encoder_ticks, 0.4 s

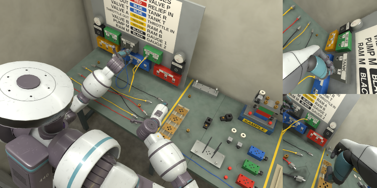R joints 41 61 -50 140 -5 -73 74, 567 -204 948, 43 0 -90, 90 -1 43, 19, tips 24 31 133, 25 85 135, 9 54 92. L joints 43 13 -18 110 -19 -83 156, 825 223 1022, 97 -15 -20, 1 -78 63, 0, tips 22 -53 152, 33 -63 154, 7 -71 153. Torso joints 499. Base. Camera -71 -464 2067, 50 32 -80, 56 -83 2
2518,2741,1478,3646,1986,1223,2887,19,24,31,133,25,85,135,9,54,92,2538,2191,1845,3296,1836,1098,3821,0,22,-53,152,33,-63,154,7,-71,153,499,0,0,2048

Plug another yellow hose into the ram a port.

2520,2739,1478,3642,1989,1225,2886,19,24,30,133,25,85,135,9,54,93,2541,2156,1913,3286,1941,1115,3852,1,26,-81,138,29,-48,147,7,-57,147,499,0,0,2048
